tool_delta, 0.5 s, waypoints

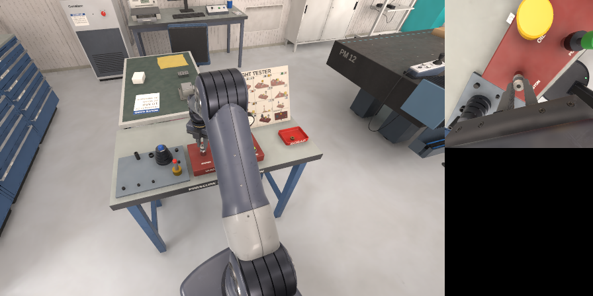R -88 644 620, -1 100 1, 93 1 -37, 21. Camera 1552, 0 73 68, 100 0 0

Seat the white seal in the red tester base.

R499501512499499500479
